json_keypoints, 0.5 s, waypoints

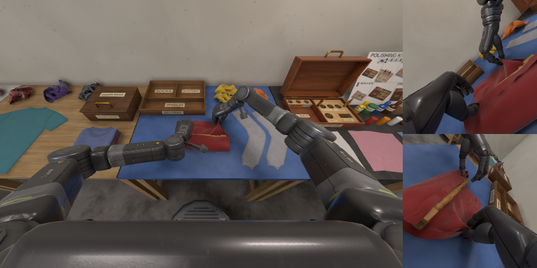R 565 -99 33, 8 0 -100, 1 100 0, 0, tips 17 44 125, 21 57 125, 3 50 127, -12 47 122, -27 48 110. L 473 59 69, 42 0 -91, -89 19 -41, 30, tips 15 -23 124, 21 -67 125, 5 -69 125, -12 -67 122, -28 -67 109. Base. Head 0 54. Camera 68 0 623, 58 0 -82, 0 -100 0
{"right": {"points": [555.6, -98.5, 152.2, 565.2, -108.7, 32.6, 565.3, -88.7, 32.6], "thumb": [17.1, 43.7, 125.2], "index": [20.8, 57.2, 125.1], "middle": [3.4, 50.0, 127.0], "ring": [-12.4, 47.3, 121.8], "little": [-27.3, 48.5, 109.7]}, "left": {"points": [422.4, 59.0, 178.0, 450.7, 63.3, 58.8, 495.3, 53.9, 79.5], "thumb": [15.4, -23.0, 124.1], "index": [21.0, -67.0, 125.3], "middle": [4.5, -69.1, 124.9], "ring": [-12.3, -67.3, 121.7], "little": [-28.0, -67.4, 109.1]}, "base": [0.0, 0.0, 0.000], "head": [0.000, 0.951]}

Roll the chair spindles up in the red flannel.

{"right": {"points": [555.6, -98.4, 152.3, 565.2, -108.6, 32.7, 565.3, -88.6, 32.6], "thumb": [17.1, 66.7, 115.5], "index": [20.2, 47.3, 121.5], "middle": [4.6, 40.8, 122.4], "ring": [-12.4, 47.5, 121.8], "little": [-27.2, 48.5, 109.7]}, "left": {"points": [415.5, 61.2, 174.5, 450.4, 64.1, 58.3, 481.8, 57.5, 72.9], "thumb": [15.0, -30.4, 124.1], "index": [21.0, -57.5, 125.4], "middle": [3.7, -61.4, 124.9], "ring": [-12.3, -57.7, 121.7], "little": [-27.1, -57.7, 109.1]}, "base": [-0.1, 0.0, 0.000]}
